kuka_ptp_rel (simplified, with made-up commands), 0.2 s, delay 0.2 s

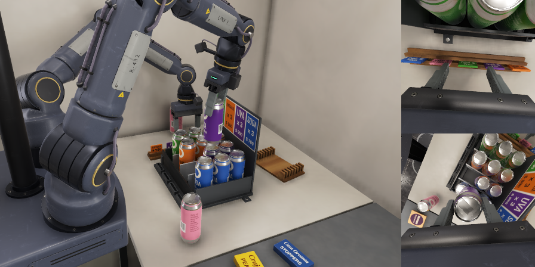R joints -30 28 -18 88 1 72 -102, 459 -94 1122, -9 18 -98, 90 44 0, 52. L joints 20 57 30 81 -48 58 -69, 550 184 903, -2 -10 -99, -99 16 1, 73. Torso joints 591. Base. Camera -62 -770 1467, 52 73 -45, 83 -56 4

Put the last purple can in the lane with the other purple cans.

R: PTP_REL {A1 -0.09, A2 1.78, A3 1.58, A4 0.71, A5 -0.14, A6 -1.21, A7 -2.23}
R: GRIP(46.4)
